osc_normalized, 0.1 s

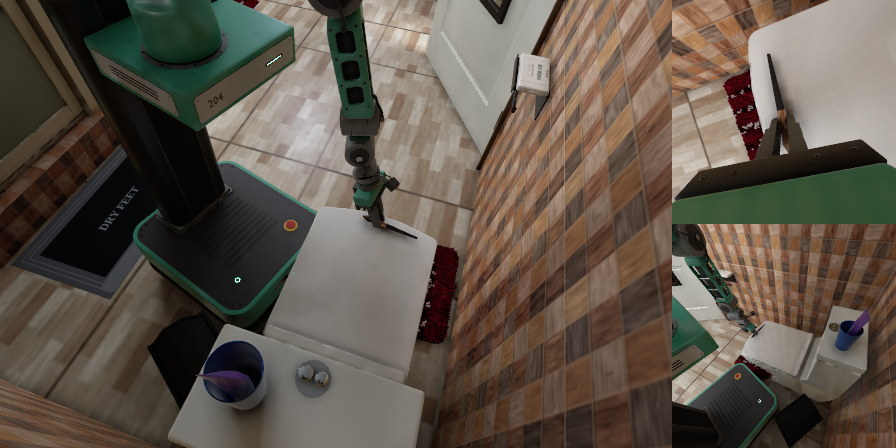R 449 192 458, 31 5 -95, 17 -99 1, 14. Camera 697 -411 1352, -31 48 -82, 81 58 3

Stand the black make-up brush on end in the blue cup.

[0.002, -0.038, 0.106, -0.041, 0.016, 0.028, 0.82]
